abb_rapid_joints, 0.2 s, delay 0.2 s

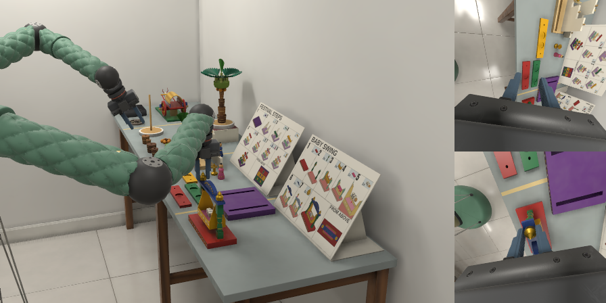R joints 71 37 -76 97 -105 93 -26, 808 -127 171, 1 1 -100, 99 -11 0, 23. L joints 105 60 -113 131 -119 68 -24, 677 242 273, 47 -3 -88, 86 -21 47, 38. Torso joints 751. Base. Camera 209 -1742 867, 37 87 -33, 92 -39 0
T_ROB_R: MoveAbsJ [70.9,36.6,-76.0,97.4,-105.4,93.4,-25.6], vmax, fine, tool0;
T_ROB_R: g_MoveTo 22.9;
T_ROB_L: MoveAbsJ [105.3,59.8,-112.6,131.2,-118.5,68.0,-24.2], vmax, fine, tool0;
T_ROB_L: g_MoveTo 38.0;
Set_torso [751.1];
Set_base [0.0,0.0,0.0];

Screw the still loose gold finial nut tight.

T_ROB_R: MoveAbsJ [67.8,35.8,-71.8,97.2,-107.6,96.0,24.9], vmax, fine, tool0;
T_ROB_R: g_MoveTo 0.1;
